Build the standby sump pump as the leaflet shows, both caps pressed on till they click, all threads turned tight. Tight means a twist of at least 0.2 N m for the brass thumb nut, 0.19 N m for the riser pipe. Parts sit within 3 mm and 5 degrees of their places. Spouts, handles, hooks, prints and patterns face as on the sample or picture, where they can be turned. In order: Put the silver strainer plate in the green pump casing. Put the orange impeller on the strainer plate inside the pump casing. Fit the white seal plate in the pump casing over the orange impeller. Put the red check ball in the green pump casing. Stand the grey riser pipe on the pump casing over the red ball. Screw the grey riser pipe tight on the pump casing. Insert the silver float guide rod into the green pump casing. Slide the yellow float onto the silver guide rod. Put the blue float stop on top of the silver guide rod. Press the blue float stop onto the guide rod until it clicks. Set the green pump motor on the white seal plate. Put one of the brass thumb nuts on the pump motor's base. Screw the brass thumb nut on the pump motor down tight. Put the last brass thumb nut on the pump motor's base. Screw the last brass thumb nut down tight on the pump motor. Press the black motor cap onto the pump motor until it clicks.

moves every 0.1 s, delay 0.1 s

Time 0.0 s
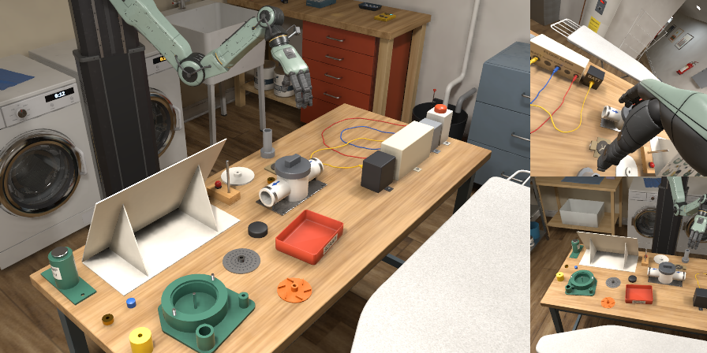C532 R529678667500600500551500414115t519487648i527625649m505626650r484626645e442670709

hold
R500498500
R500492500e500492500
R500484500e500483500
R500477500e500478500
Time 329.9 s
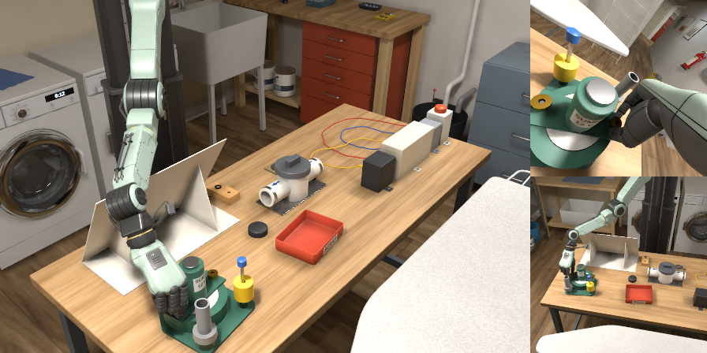C532 R449722474498600503562504421011t520535649i520578651m509553584r486550576e426640576

Rt499495500i501503500
Rt494498500i507501500
Rt487503500i512497500
Rt483507500i515493500
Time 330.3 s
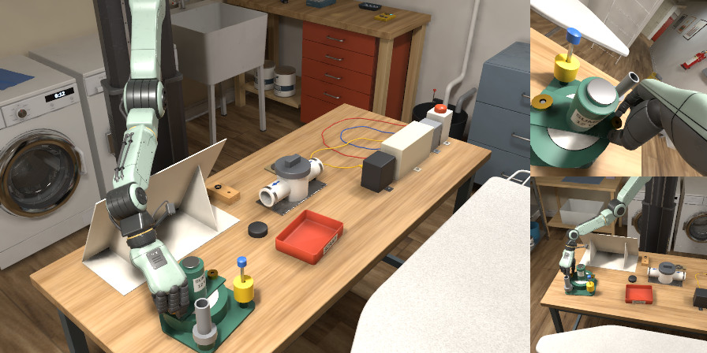C532 R449722474498600503562504421015t514532649i527579651m509553584r486550576e426640576

R500500500t487509500i511491500
Rt496509500i505492499
Rt504510499i498491498
Rt508510499i495491497
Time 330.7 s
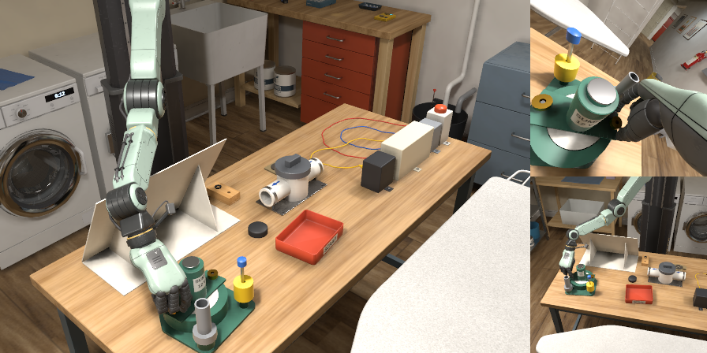C532 R449722474498600503562504421000t503543649i537570650m509553584r486550576e426640576

Rt508505499i495493498
Ri495494498
Rt508503499i495495498
Rt509503499i494495498
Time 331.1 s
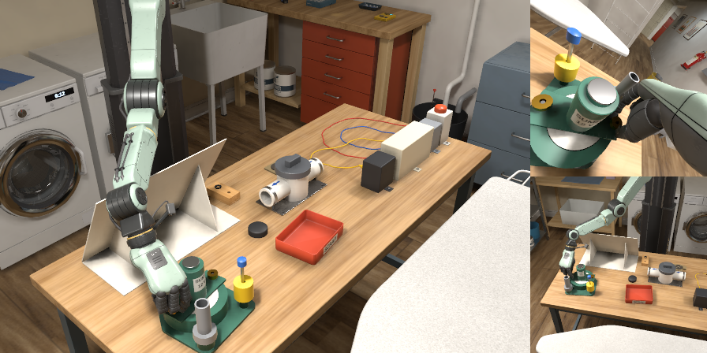C532 R449722474498600503562504421001t507542648i534571651m509553584r486550576e426640576

Rt510503499i494495498
Rt511504499i493495498
Rt511505498i493494497
Rt510506498i493493497
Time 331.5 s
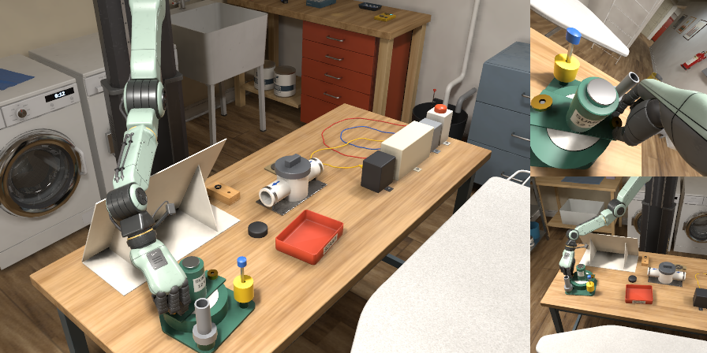C532 R449722474498600503562504421007t514538649i527575651m509553584r486550576e426640576

hold
Rt503498500i496500500
Rt502496500i499503500
Rt501495500i500504500
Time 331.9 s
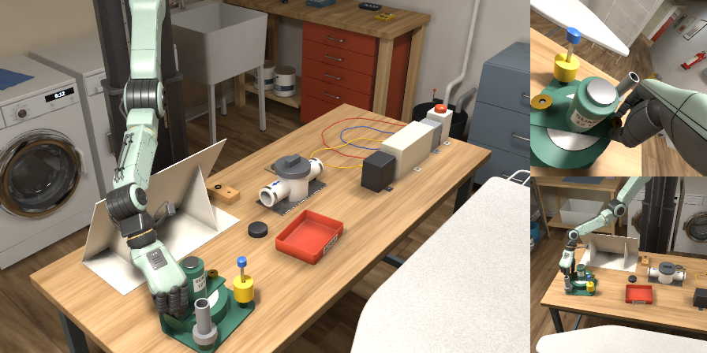C532 R449722474498600503562504421012t520534649i521578651m509553584r486550576e426640576

Rt497496500i504503500
Rt490500500i510499500
Rt484505500i514495500
Rt484509500i514492500
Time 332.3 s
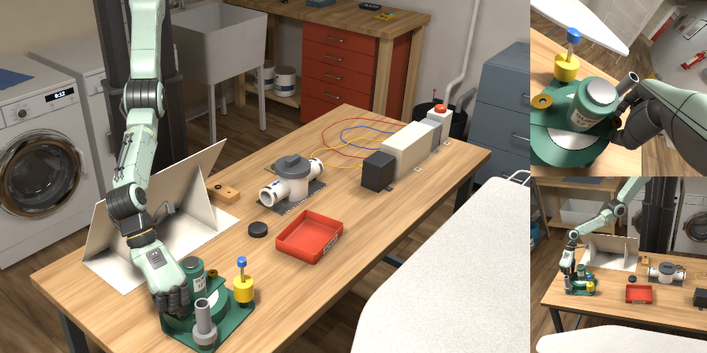C532 R449722474498600503562504421012t507534649i533577651m509553584r486550576e426640576

Rt491509499i507492499
Rt500510499i500491498
Rt507510499i495490498
Rt508509499i494490498
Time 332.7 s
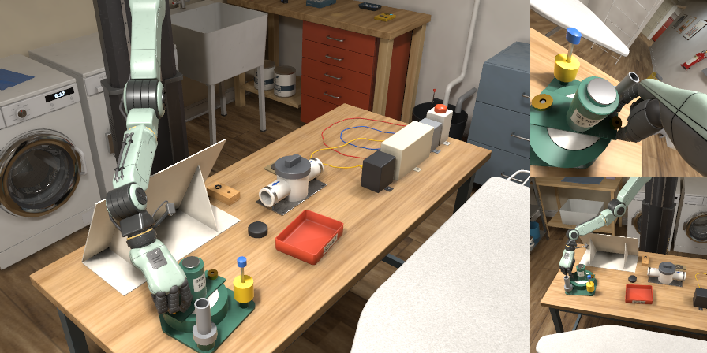C532 R449722474498600503562504421000t504544648i536570650m509553584r486550576e426640576

Rt507504500i495493499
Rt508503500i496494498
Rt509503500i495495498
Rt510503499i494495497
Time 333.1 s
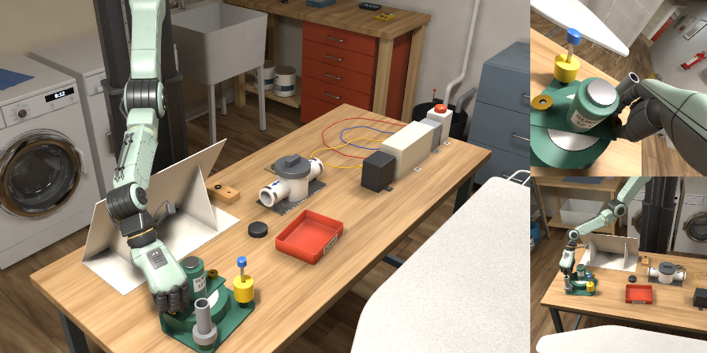C532 R449722474498600503562504421001t507542649i533572651m509553584r486550576e426640576

Rt511503498i493495497
Rt512504498i493494497
Rt512505498i493493497
Rt510507498i494492497
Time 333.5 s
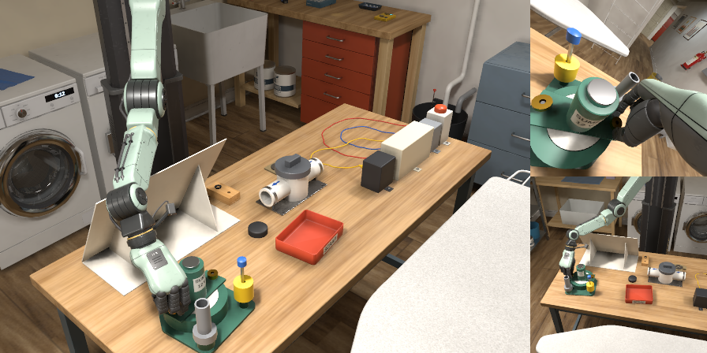C532 R449722474498600503562504421009t516537649i524576651m509553584r486550576e426640576

Rt508508498
Rt503498500i498501500
Rt502495500i500504500
Rt499495500i502503500
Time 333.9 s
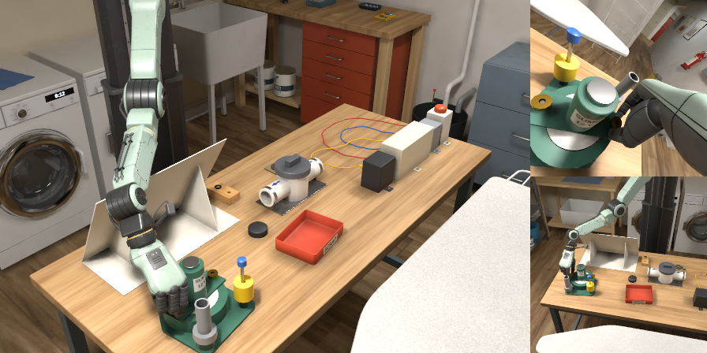C532 R449722474498600503562504421014t520533649i521579651m509553584r486550576e426640576

Rt492498500i507501500
Rt486503500i513496500
Rt484508500i515492500
Rt489509500i511491500
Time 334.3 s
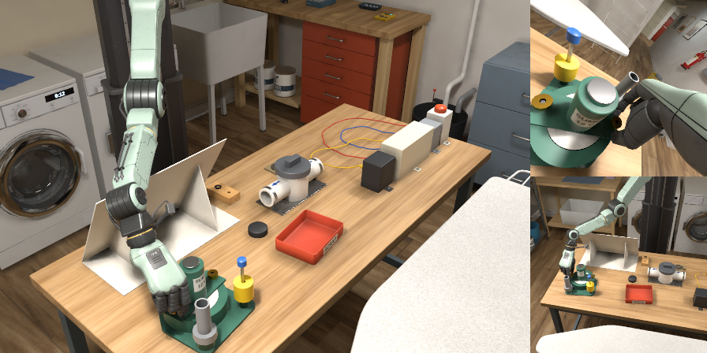C532 R449722474498600503562504421011t507535649i534577651m509553584r486550576e426640576

Rt497509499i503492499
R500500500t505510499i497491498
Rt508510499i494490497
Rt508505500i495492498
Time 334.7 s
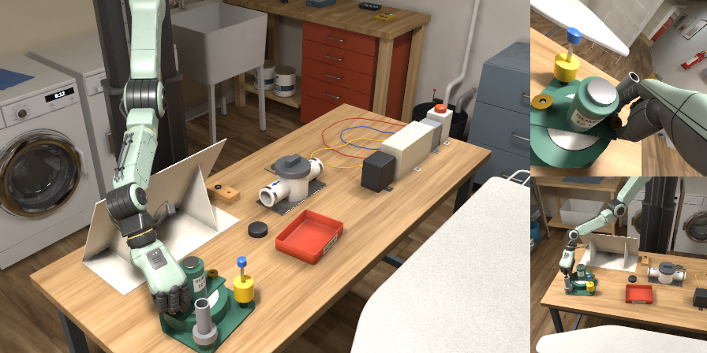C532 R449722474498600503562504421000t505544648i536570650m509553584r486550576e426640576

Ri495493498
Rt508504500i494494498
Rt509503499i493494497
Rt511503498i492494497
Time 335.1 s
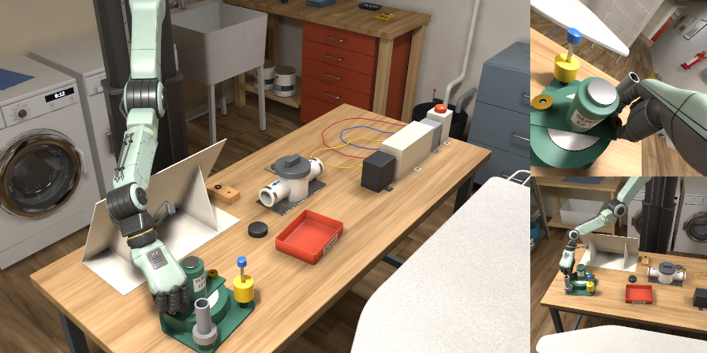C532 R449722474498600503562504421003t506541649i533573651m509553584r486550576e426640576

Rt512504498i493494497
Rt511506498i493493497
Rt510507498i495492497
Rt508508498i496491498
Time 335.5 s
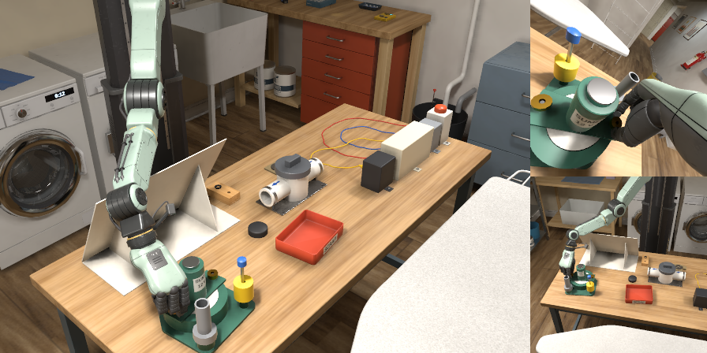C532 R449723474498600503562504421008t517537649i523577651m509553584r486550576e426640575

Rt503498500i498500500
Rt501495500i499503500
Rt499494500i500503500
Rt495496500i505502500
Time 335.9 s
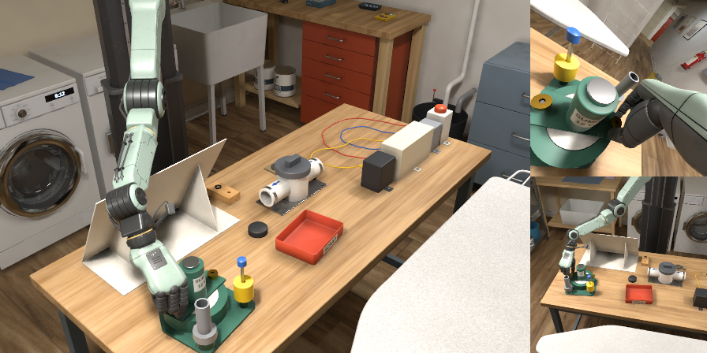C532 R449722474498600503562504421015t519532649i521580651m509553584r486550576e426640576

Rt488501500i511498500
Rt484506500i515494500
Rt485509499i513492499
Rt494509499i506492499
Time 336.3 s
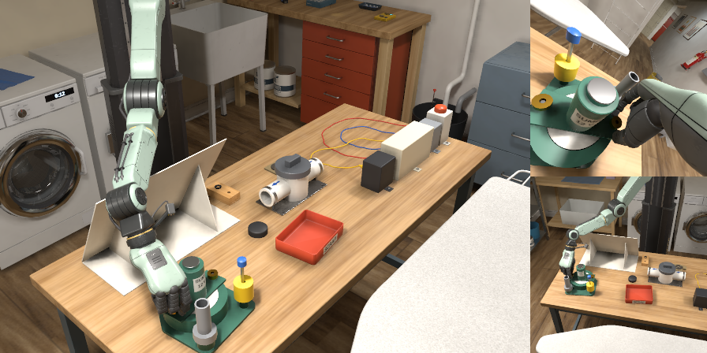C532 R449722474498600503562504421008t504536649i536575651m509553584r486550576e426640576

Rt502510499i499491498
Rt508510500i495490498
Rt509506500i495493498
Ri495494499
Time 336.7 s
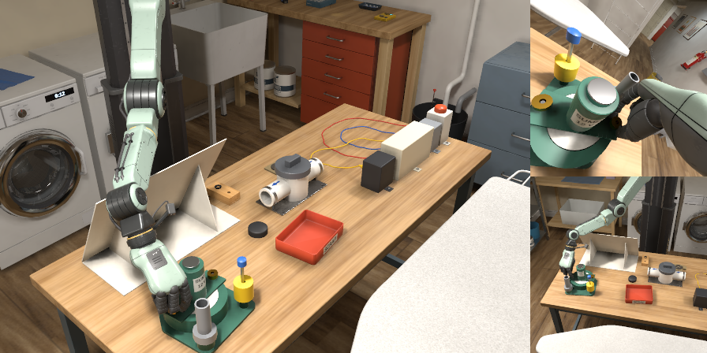C532 R449722474498600503562504421000t505544649i536569650m509553584r486550576e426640576

Rt507503499i495495498
Rt508503499i494495498
Rt510503499i494495497
Rt511503499i493495498
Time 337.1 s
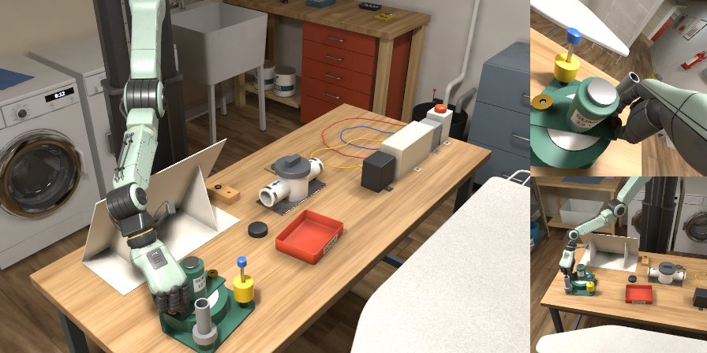C532 R449722474498600503562504421003t508541648i531573651m509553584r486550576e426640576

Rt511505498i493494497
Rt510506498i493493498
Rt509507498
Rt504499500i496500500
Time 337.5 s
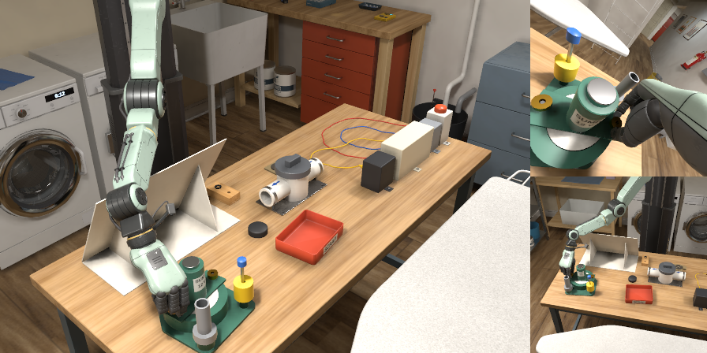C532 R449722474498600503562504421009t518537649i522577651m509553584r486550576e426640575

Rt502497500i498502500
Rt501495499i499504499
Rt498496499i503503499
Rt492499500i509500500
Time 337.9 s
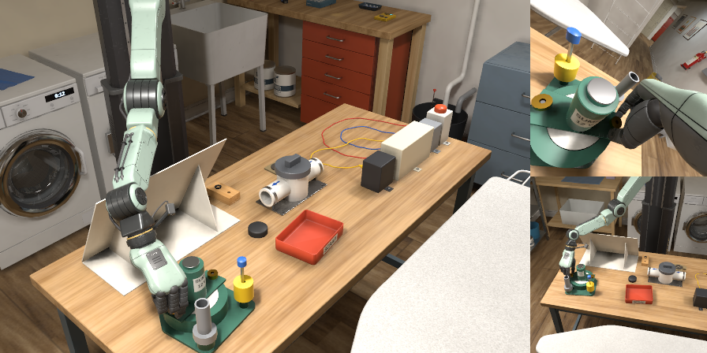C532 R449722474498600503562504421015t519533648i521580650m509553584r486550576e426640576

Rt485504500i514496500
Rt484508500i514492500
Rt490509500i509491500
Rt499509500i502491499
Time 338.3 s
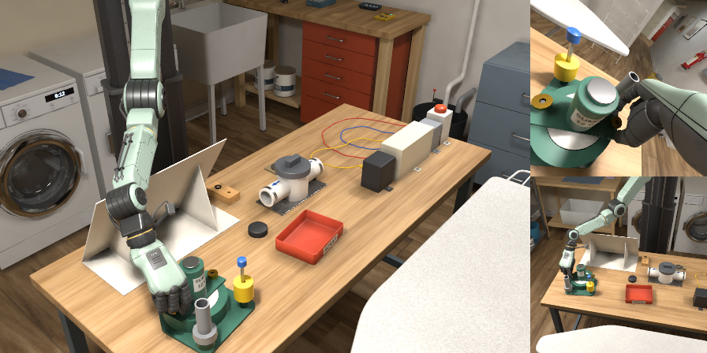C532 R449722474498600503562504421004t501540648i538572651m509553584r486550576e426640576

Rt506510500i496490498
Rt508509499i494490497
Rt508504500i495493498
Ri495494498
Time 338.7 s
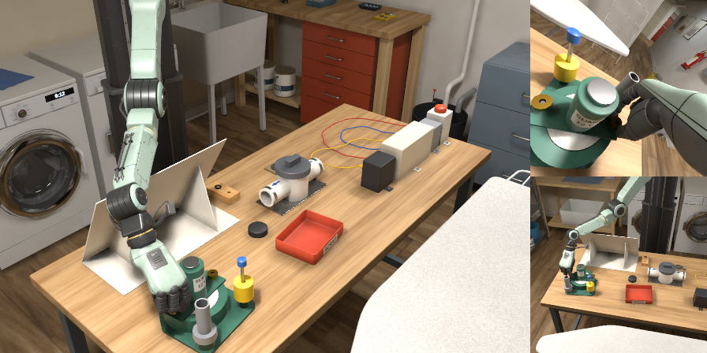C532 R449722474498600503562504421000t505544648i535570650m509553584r486550576e426640576

Rt509503499i495495498
Rt510503499i494495498
Rt511503498i493495497
Rt511504498i492494497
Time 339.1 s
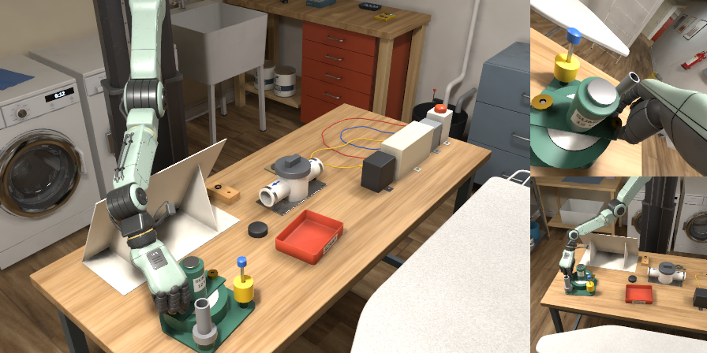C532 R449723474498600503562504421005t509540648i531574651m509553584r486550576e426640575

Rt512506498i493493497
Rt510507498i494492497
Rt509508498i497491498
Rt503498500i497500500
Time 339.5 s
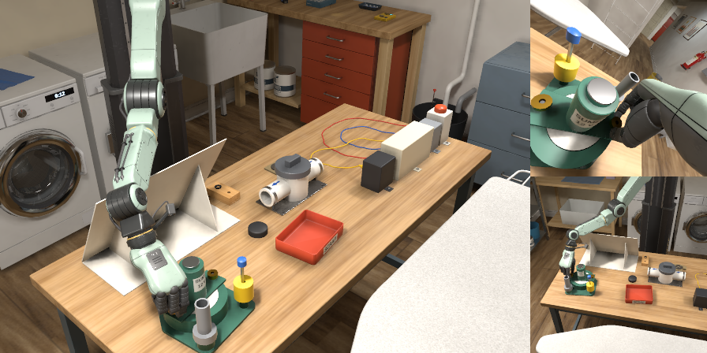C532 R449723474498600503562504421010t518536649i521577651m509553584r486550576e426640575

Rt501495500i499503500
Rt499495500i501503500
Rt494498500i506501500
Rt487503500i512497500
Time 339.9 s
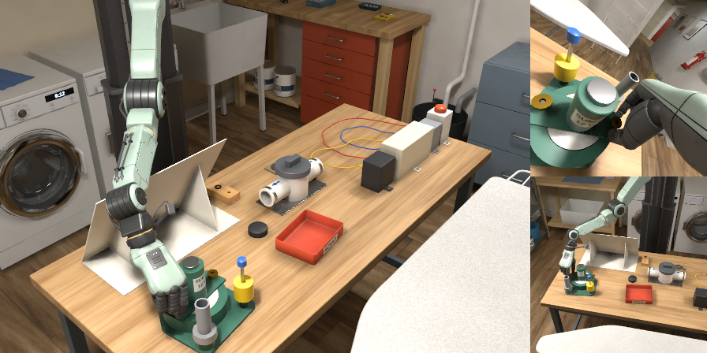C532 R449722474498600503562504421016t516532649i524580651m509553584r486550576e426640576

Rt484507500i515493500
Rt488509499i512491499
Rt496509500i505491499
Rt503510499i498491498
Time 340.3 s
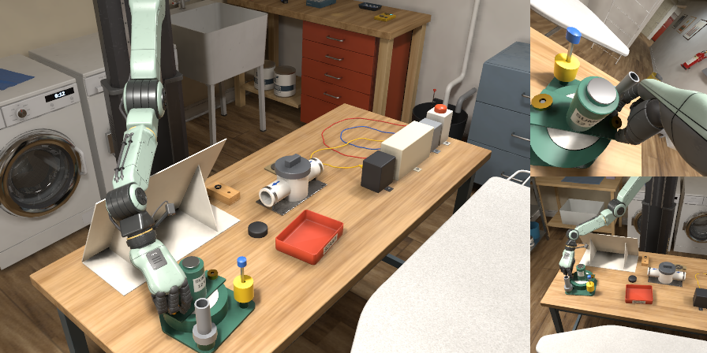C532 R449722474498600503562504421003t502540648i538572650m509553584r486550576e426640576

Rt507510500i494490498
Rt508505500i495493498
Rt508504500i495494498
Rt509504499i495494498
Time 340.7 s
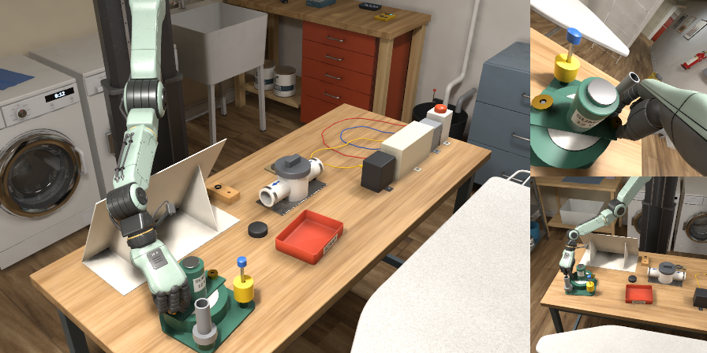C532 R449722474498600503562504421001t506542649i535571651m509553584r486550576e426640576

Rt509504499i494495498
Rt510504498i493494497
Rt511504498i493494497
Rt510505498i493493497
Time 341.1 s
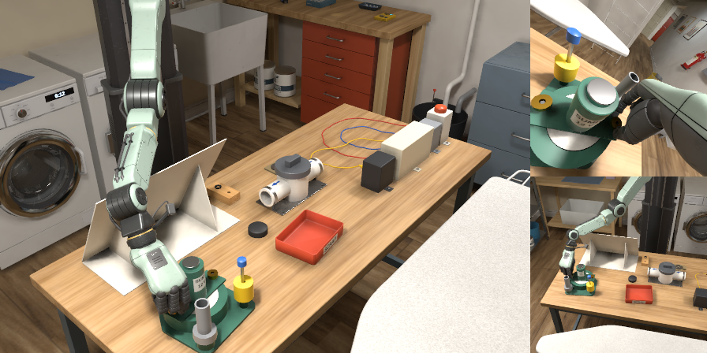C532 R449723474498600503562504421007t513538649i528575651m509553584r486550576e426640575

Rt510506498i494492498
Ri495491498
Rt503498500i497500500
Rt501496499i499503499
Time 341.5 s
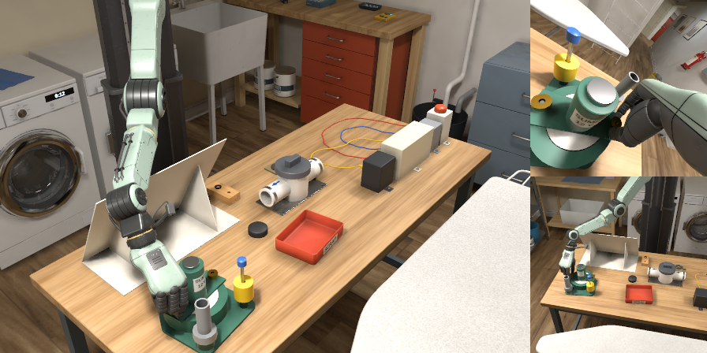C532 R449722474498600503562504421010t519536649i521577651m509553584r486550576e426640575

Rt500495499i500504499
Rt496496500i504503500
R500500500t490500500i510499500
Rt485505500i515495500
